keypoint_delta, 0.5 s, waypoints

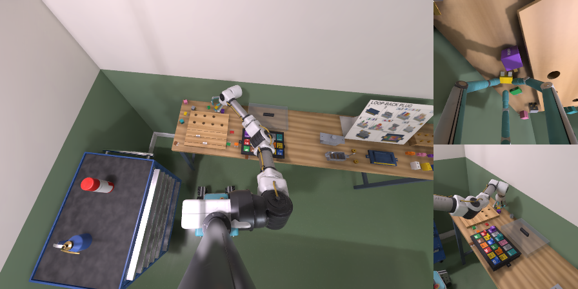R -17 1082 743, -44 87 25, -81 -25 -54, 28, tips 0 -22 199, 18 12 199, -15 8 198. Base. Camera 1093, 0 93 36, 100 0 0

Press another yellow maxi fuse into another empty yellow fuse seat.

R532446470472491488499496500t500503499i497494499m500500500 B500500500
